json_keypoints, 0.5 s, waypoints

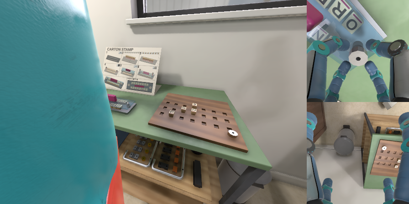R 450 -108 410, 0 0 -100, 0 100 0, 126, tips 0 -73 123, 72 0 123, 0 72 123, -72 0 123. L 77 681 52, 0 -1 -100, -73 -68 0, 35, tips 0 24 123, 24 0 123, 0 -24 123, -24 0 123. Base. Head 60 30. Camera 122 78 290, 43 75 -50, 87 -50 0
{"right": {"points": [450.3, -107.9, 530.0, 449.7, -180.8, 409.9, 449.7, -34.7, 410.1], "thumb": [0.0, -72.6, 123.2], "index": [72.4, 0.0, 123.3], "middle": [0.0, 72.4, 123.3], "ring": [-72.4, 0.0, 123.3]}, "left": {"points": [76.8, 681.6, 171.5, 56.8, 662.0, 51.6, 97.3, 699.4, 51.4], "thumb": [0.0, 24.2, 123.4], "index": [24.1, 0.0, 123.2], "middle": [0.0, -24.4, 123.1], "ring": [-24.1, 0.0, 122.7]}, "base": [0.0, 0.0, 0.000], "head": [1.046, 0.524]}

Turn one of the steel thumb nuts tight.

{"right": {"points": [450.1, -108.7, 529.8, 450.0, -181.7, 409.8, 450.0, -35.6, 409.8]}, "left": {"points": [76.9, 682.2, 169.7, 57.0, 662.7, 49.8, 97.3, 699.8, 49.6], "thumb": [0.0, 24.3, 123.4], "index": [24.2, 0.0, 123.1], "middle": [0.0, -24.0, 123.1], "ring": [-23.7, 0.0, 122.8]}, "base": [0.0, 0.2, -0.001], "head": [1.041, 0.523]}
